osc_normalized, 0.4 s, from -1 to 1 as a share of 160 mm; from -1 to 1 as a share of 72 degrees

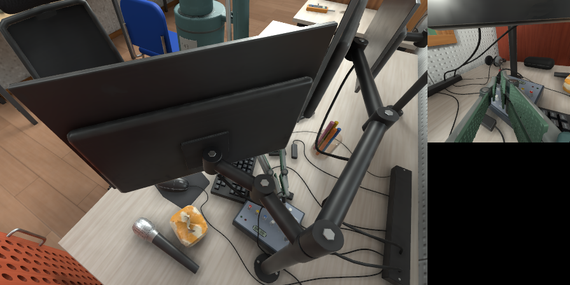R 753 777 854, 78 61 -17, 59 -79 -15, 10. Camera 1073 734 1424, -52 -31 -80, -51 86 0

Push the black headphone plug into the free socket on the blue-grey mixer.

[0.047, 0.286, -0.060, -0.203, -0.065, 0.021, 1.00]
